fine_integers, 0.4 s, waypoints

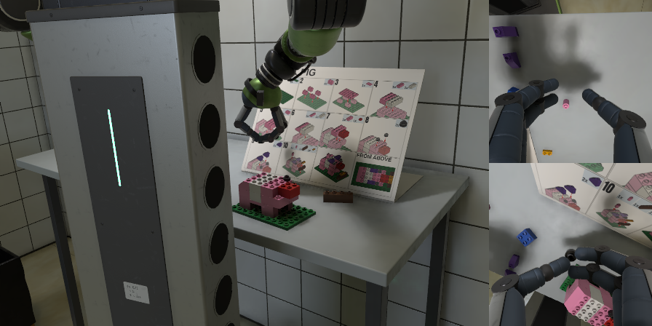R 289 -33 854, 8 11 -99, 26 -96 -9, 1, tips 0 -9 130, 12 14 131, -12 4 128. L 257 223 836, 0 0 -100, 37 93 0, 32, tips 0 25 146, 12 -24 147, -12 -24 147. Base. Camera -665 -421 1138, 87 39 -31, 40 -92 -6
28898,-3337,85407,-30106,-3959,-1395,69,0,-908,12965,1151,1374,13133,-1152,368,12820,25700,22284,83567,-5889,-30839,-55,3163,0,2474,14574,1152,-2405,14663,-1151,-2393,14685,0,0,0

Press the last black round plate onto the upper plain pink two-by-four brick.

29010,-3367,85381,-30107,-3960,-1405,0,0,-330,12645,1151,374,12532,-1151,345,12803,25788,22251,83549,-5889,-30837,-47,3165,0,2499,14580,1151,-2427,14738,-1151,-2362,14696,-511,198,-278
